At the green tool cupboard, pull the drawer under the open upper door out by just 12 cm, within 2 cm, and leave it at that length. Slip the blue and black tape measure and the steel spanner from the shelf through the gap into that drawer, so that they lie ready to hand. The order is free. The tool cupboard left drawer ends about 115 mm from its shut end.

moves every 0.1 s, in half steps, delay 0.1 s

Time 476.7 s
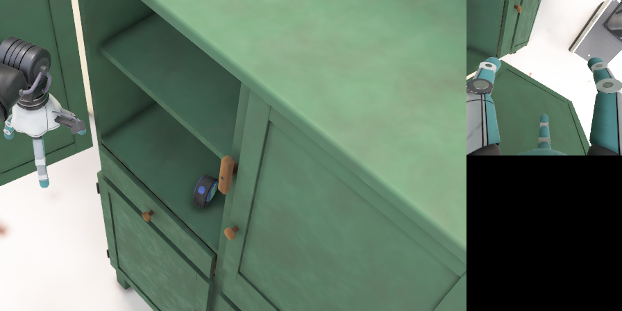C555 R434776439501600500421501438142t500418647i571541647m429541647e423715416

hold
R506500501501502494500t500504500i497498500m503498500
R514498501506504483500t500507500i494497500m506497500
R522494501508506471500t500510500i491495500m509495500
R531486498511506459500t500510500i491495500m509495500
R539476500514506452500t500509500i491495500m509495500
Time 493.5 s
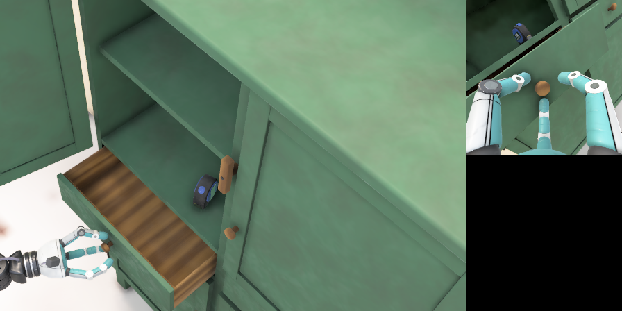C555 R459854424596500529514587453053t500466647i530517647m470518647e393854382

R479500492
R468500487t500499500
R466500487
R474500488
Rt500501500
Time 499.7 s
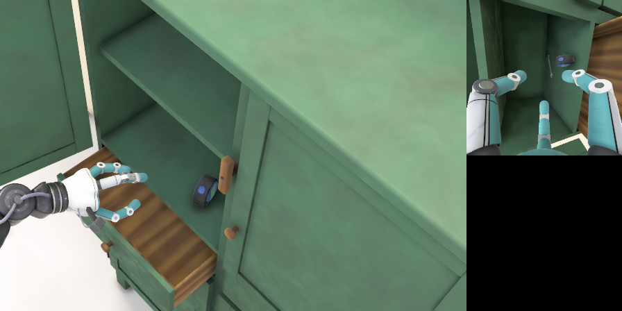C555 R480792429581535547450583524066t500459647i535520647m465521647e419770379

R550536515533502546500
R548534514531504545500
R548532516529504547500
R546530516529504549500
R546528516529504549500
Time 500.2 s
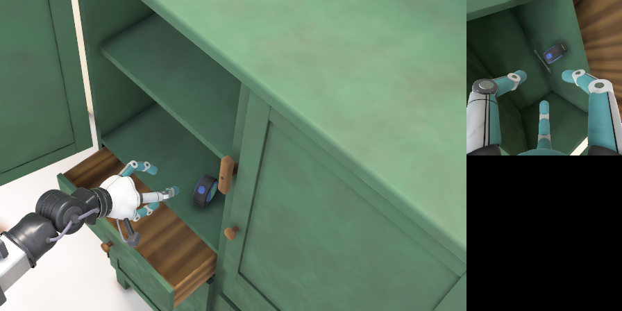C555 R494801433565550557424546546066t500459647i535520647m464521647e440770378

R544526515524506550500
R544522515524506550500
R544520515522506552500
R542518513520506551500
R540516513516508550500
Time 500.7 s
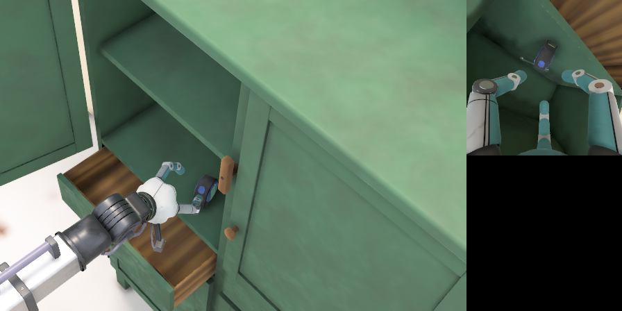C555 R505808437543561567417496556066t500459647i535520647m464521647e463770379

R537512510512508548500
R529508508510506539500
R522506505506506528500
R510504502503504515500
R504502501
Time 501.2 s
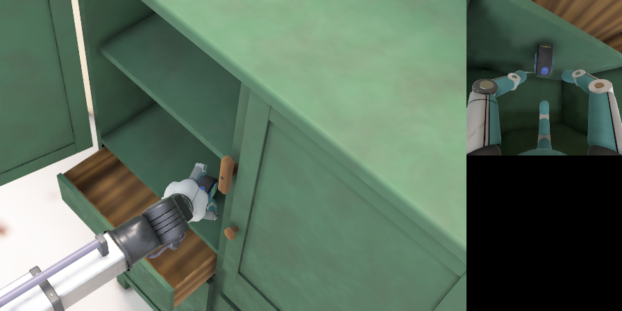C555 R513811439524566571429462559066t500459647i535520647m464521647e478770380

hold
hold
R504510511494500501500
R507520524489502506500
R509528535484504509500
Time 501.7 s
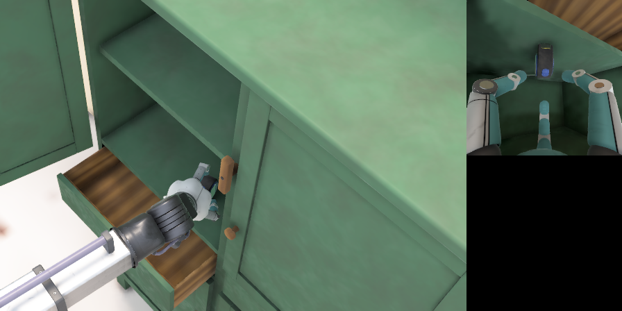C555 R514813442523571567431464562066t500459647i535520647m464521647e480770384

R511532537480504508500
R513532537478504508500
R513530533478504508500
R510524529480502506500
R508518522483502505500
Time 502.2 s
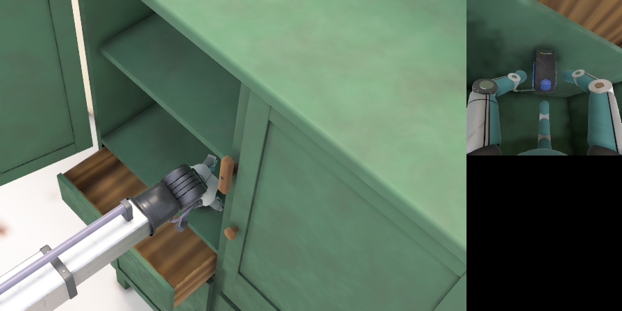C555 R517821450520582553434471570066t500459647i535520647m465521647e485770401

R507514516487502503500
R505510513491500502500
R502506509496500501500
hold
hold
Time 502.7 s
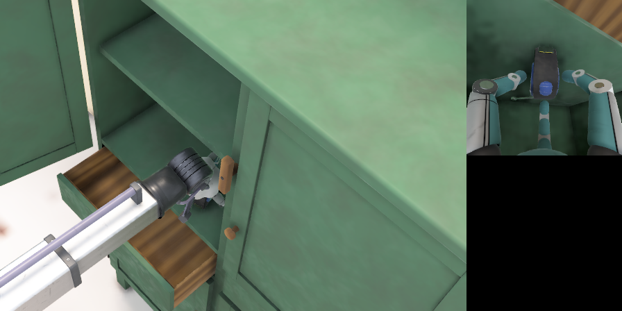C555 R518823453519586547436475572066t500459647i535520647m465521647e488770407

hold
R500500500t500502500i498499500m502499500
Rt500505500i495497500m505497500
Rt500509500i492496500m508495500
Rt500511500i491495500m509494500
Rt500511500i490494500m510494500
Rt500511500i490494500m510494500
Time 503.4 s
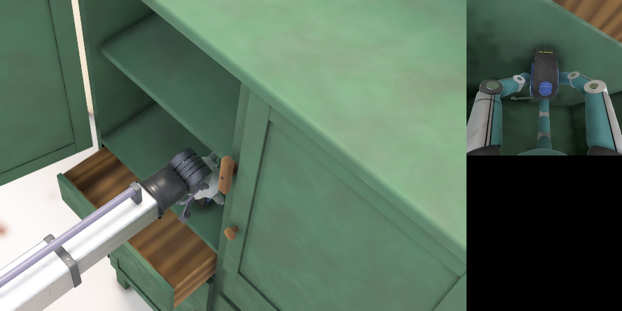C555 R518823453519586547436475572044t500471647i526515647m474515647e488770407

Rt500503499i496498499m504498499
Rt500508496i490494495m511494495
Rt500514493i482489490m517490490
Rt500518492i479487488m520489488
Ri480488489m518490490
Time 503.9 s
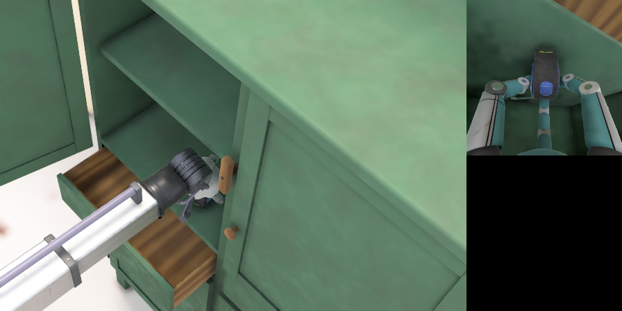C555 R518823453519586547436475572030t500476645i520512645m481511645e488770407

Rt500512495i485491492m512493494
hold
Ri485490492
hold
R498498498
R498494491505500497500
R495486485511500496500
R492478480518500494500
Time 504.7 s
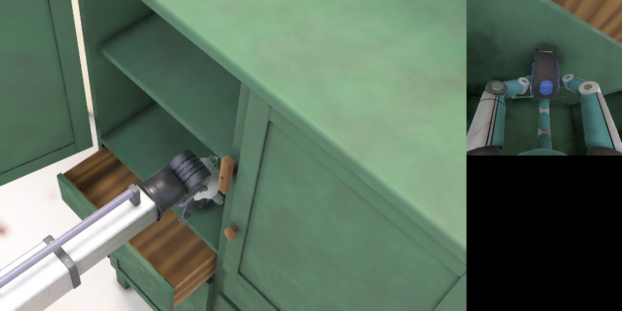C555 R517822451520584550435473571030t500476645i521512645m481511644e486770404

R490474478520500492500
R490474478518500494500t500515494i483488491m514491493
R494478480513500495500t500517492i480487488m517490491
R496488489t500519491i478485486m519488489
R496496497502500498500
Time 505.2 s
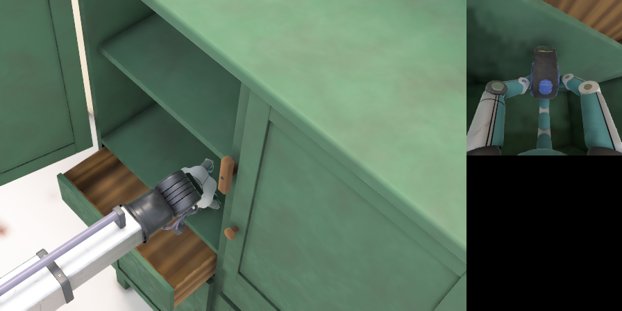C555 R516816447524576561433468567029t500476646i521511645m482510644e481770393

Rm518489490
Rm517489490
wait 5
R483496505502492500500
R461494510504484501500
R439494516504476499500
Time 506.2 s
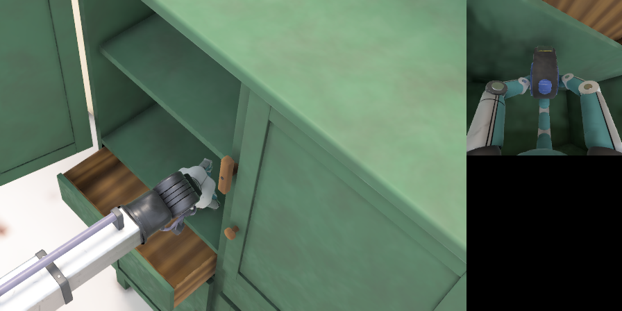C555 R513816448522575563431467564029t500476646i521511645m482510644e480770393

R424494521504468499500
R414498521502464502500m516488491
R410502520497464504500
R408506521495464503500
R408508521493464503500
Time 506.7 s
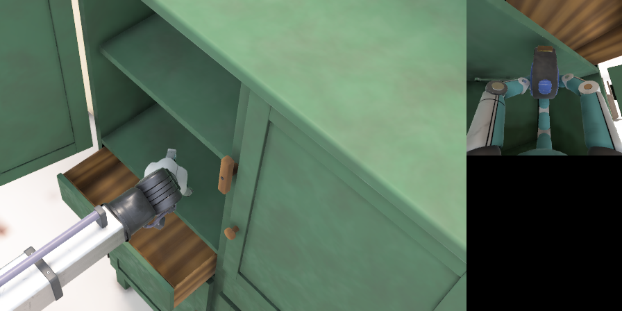C555 R488816454499575566414465538029t500476646i521511645m482510644e470770396

R407514523489464502500
R411518524484464499500
R425522527483466494500
R441522528483470492500
R460520524485478493500
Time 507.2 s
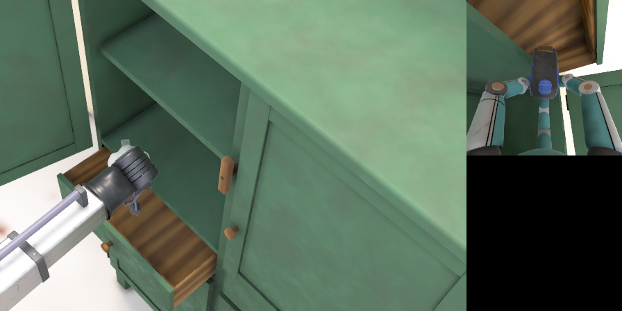C555 R468820460483582554406471516029t500476646i521511645m482510644e461770409

R474514517487486493500
R488506508
R496502501498498498500
hold
Rt501520490i479485487m516489491
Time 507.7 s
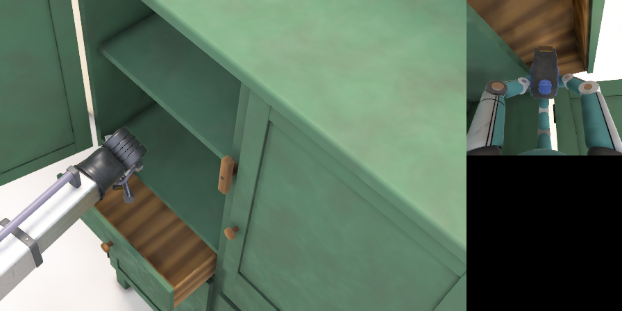C555 R463823463482587547403476509029t500476646i521511645m482510644e458770415

hold
hold
hold
R502500498
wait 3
R498502500
R500512500t501520490i478484486m515489492e500514500
